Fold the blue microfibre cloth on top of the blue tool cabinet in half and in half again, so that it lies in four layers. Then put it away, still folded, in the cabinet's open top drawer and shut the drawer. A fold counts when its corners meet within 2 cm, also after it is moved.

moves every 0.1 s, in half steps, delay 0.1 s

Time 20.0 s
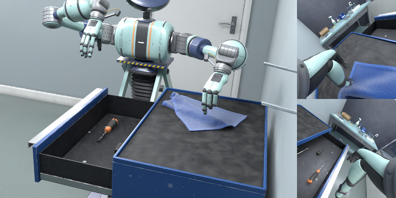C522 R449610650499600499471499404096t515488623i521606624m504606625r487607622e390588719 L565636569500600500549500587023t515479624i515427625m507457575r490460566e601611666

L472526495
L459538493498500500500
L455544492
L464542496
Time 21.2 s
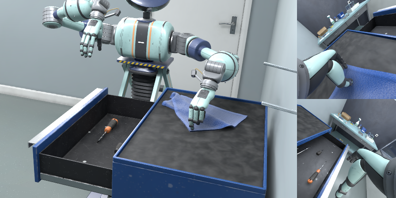C522 R449610650500600499471499404096t515488623i521606624m504606625r487607622e390588719 L554651566500600499549501587023t515480624i515427625m507457575r490460566e597617663

L503504507t500496500i499503500
L504504509t500495500
L506504511i500504500
L506504511t500495500i500505500
L504504511i501508500
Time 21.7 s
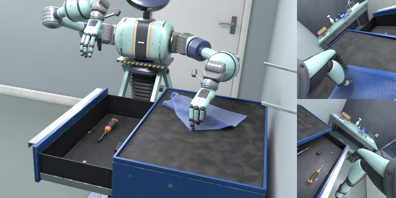C522 R449610650500600499471499404096t515488623i521606624m504606625r487607622e390588719 L554651567500600499549501587017t515475624i515429625m507457574r490460566e598617664

L504504511t500496500i501510500
L506504511t500493500i501511500
L506504511500500500500t500497500i500504500
L506504511t500497500i500505500
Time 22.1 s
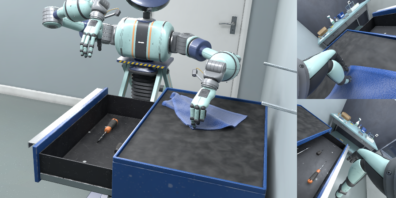C522 R449610650500600499471499404096t515488623i521606624m504606625r487607622e390588719 L555651568500600499549501587005t515469624i516440625m507457574r490460566e601618665

L506504509t500497500i500505500
L506504509
L506504509t500497501i501506500
Lt500497501i501506500
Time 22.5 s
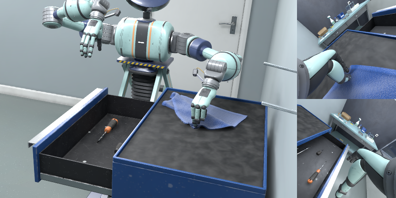C522 R449610650500600499471499404096t515488623i521606624m504606625r487607622e390588719 L555651569499600498549502587000t515466624i516444626m507457575r490460566e602618666

L503504507t500496500i501506499
Lt500494500i501507498
L503504505t500494500i501507498
L501498504500500500500t500496499i500503499
